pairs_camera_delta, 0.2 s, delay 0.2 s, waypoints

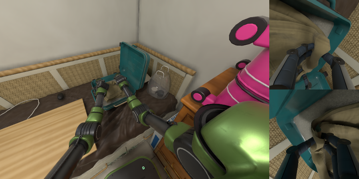R -193 -85 997, -28 26 92, 16 96 -23, 2, tips 0 -2 142, 12 20 144, -12 14 148. L -327 -36 925, -16 20 97, -61 -79 6, 3, tips 0 12 146, 12 -6 147, -12 -10 146. Base. Head -24 44. Camera 725, 0 -72 -70

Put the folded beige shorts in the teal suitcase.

R: position x=-6 y=-2 z=+13 rotation rx=+0.6 ry=-0.3 rz=-0.3 grip=-2 thumb thumb_x=+0 thumb_y=+20 thumb_z=-13 index index_x=+0 index_y=-13 index_z=-4 middle middle_x=+0 middle_y=-29 middle_z=-14 | L: position x=-7 y=-4 z=+11 rotation rx=+0.1 ry=+0.2 rz=-0.2 grip=-3 thumb thumb_x=+0 thumb_y=-31 thumb_z=-18 index index_x=+0 index_y=+24 index_z=-13 middle middle_x=+0 middle_y=+23 middle_z=-12 | base forward=+0 left=+0 turn_left=+0.0
